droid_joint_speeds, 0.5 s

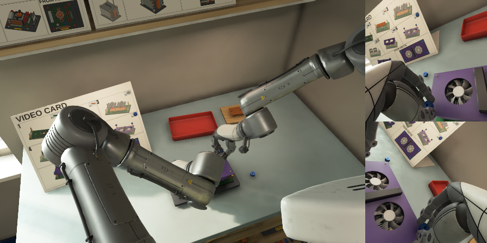R joints 107 45 -124 103 -123 21 -106, 604 -89 911, 0 0 -100, 83 56 0, 6, tips 17 39 133, 26 61 135, 6 62 135, -11 47 60. L joints 97 38 -115 133 54 -87 157, 525 93 910, 0 0 -100, -83 -56 0, 6, tips 17 -41 133, 26 -63 135, 6 -63 134, -11 -47 60. Torso joints 731. Base. Camera 33 223 1734, 67 -19 -72, -31 -95 -3

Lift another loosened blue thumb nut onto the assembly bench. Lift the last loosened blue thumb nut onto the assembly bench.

[0.00, 0.00, 0.00, 0.00, 0.00, 0.00, 0.00, 1.00, -0.001, -0.003, 0.002, 0.000, 0.002, 0.001, 0.000, 0.002, 0.000, 0.000, 0.000, 0.000, 0.00, 0.00, 0.00, 0.00, 0.00, 0.00, 0.00, 1.00, -0.002, 0.000, 0.000, 0.000, 0.000, 0.000, 0.000, 0.000, 0.000, 0.000, 0.000, 0.000, 0.000, 0.000, 0.000, 0.000]
